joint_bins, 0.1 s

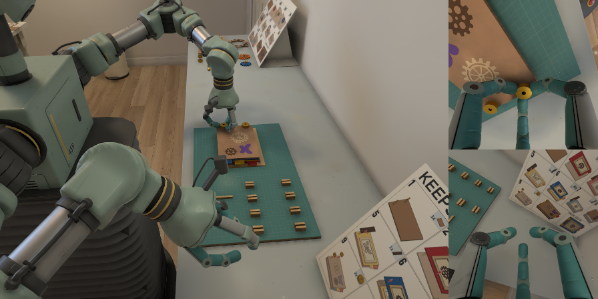R joints 115 78 -95 134 -137 89 -57, 481 -353 182, 70 0 -71, 0 -100 -1, 27, tips 0 -22 146, 18 10 146, -19 11 146. L joints 109 39 -114 105 -104 90 -149, 488 202 40, 0 -1 -100, -100 6 0, 21, tips 0 21 132, 16 -10 132, -14 -9 132. Torso joints 228. Base. Camera 442 -667 626, 4 79 -62, 100 -7 -2

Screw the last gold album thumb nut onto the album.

128 128 128 128 128 128 128 48 128 128 128 128 128 128 128 128 128 126 129 131 128 125 132 170 50 128 128 128 129 127 128 128 128 128 128 128 128 128
